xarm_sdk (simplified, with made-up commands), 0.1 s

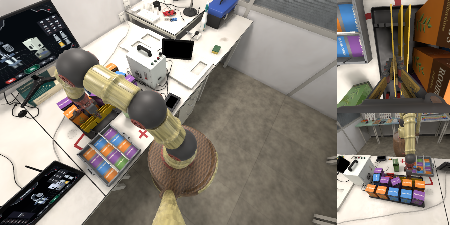R 654 48 68, 0 0 -100, 99 -10 0, 2. Base. Camera 14 139 955, 23 -38 -89, -85 -53 1
arm.set_servo_cartesian([654.1, 47.9, 67.6, 179.8, 0.0, 84.0])
arm.set_gripper_position(12)
base.move(0.0, 0.0, 0.0)

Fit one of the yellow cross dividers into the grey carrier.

arm.set_servo_cartesian([640.4, 55.7, 114.6, 179.7, 0.0, 84.0])
arm.set_gripper_position(0)
base.move(0.1, -0.1, 0.0)
